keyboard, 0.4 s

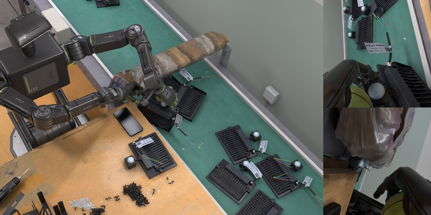R 7 1544 1213, 87 47 -14, 16 1 99, 14, tips 16 26 124, 15 64 125, 6 44 66, -10 40 59, -22 40 54. L 105 1514 1167, -11 90 43, -90 -27 34, 41, tips 15 -21 125, 22 -77 126, 4 -77 126, -13 -77 122, -28 -73 109. Camera 2331, 5 80 60, 100 -6 0

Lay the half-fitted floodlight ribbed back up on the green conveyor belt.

R> a20 r18 w1 e1 j1 z5 thumb 0 -4 0 index 1 3 0 middle 0 0 5 ring 0 -1 3 little 0 0 3 L> d1 f1 w3 x15
